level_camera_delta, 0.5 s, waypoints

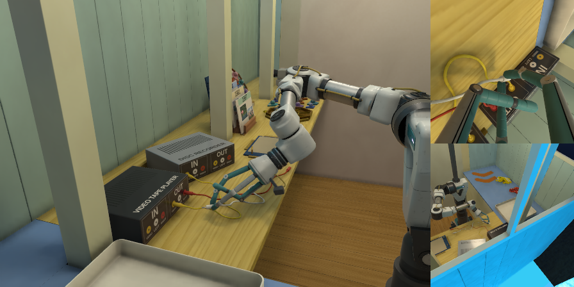R -15 508 837, -80 58 -14, -57 -81 -9, 35, tips 0 52 156, 10 3 200, -9 3 200. Camera 553, -1 36 93, 100 3 0

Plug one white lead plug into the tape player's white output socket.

R457498534500549502496t500500501i484497494m516497494
